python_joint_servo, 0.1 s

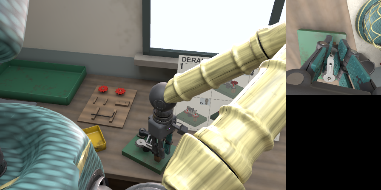R joints 126 40 31 132 -90 -48 25, 529 -201 95, 0 0 -100, -80 60 0, 15. Torso joints 663. Camera -182 -251 897, 77 12 -62, 15 -99 -1
arm.servo_j([2.200, 0.704, 0.548, 2.311, -1.568, -0.841, 0.429])
arm.gripper.move(0.015)
torso.move(0.663)

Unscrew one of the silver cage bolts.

arm.servo_j([2.197, 0.697, 0.554, 2.319, -1.573, -0.840, 0.869])
